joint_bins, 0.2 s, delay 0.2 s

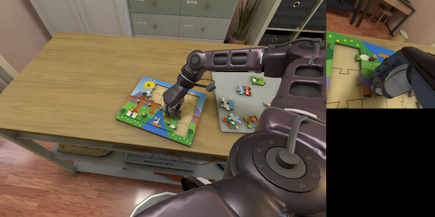R joints 76 78 -100 104 124 -57 -80, 364 -265 31, -5 4 -100, 1 100 4, 6, tips 13 29 104, 20 47 106, 5 48 104, -8 35 50, -18 34 45. Torso joints 621. Base. Head -34 55. Camera 110 -44 531, 47 -32 -82, -57 -82 0

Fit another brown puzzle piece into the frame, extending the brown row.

131 132 131 133 126 126 135 96 128 125 128 128 132 128 128 131 128 128 128 129 128 128 129 128 128 128 128 128 128
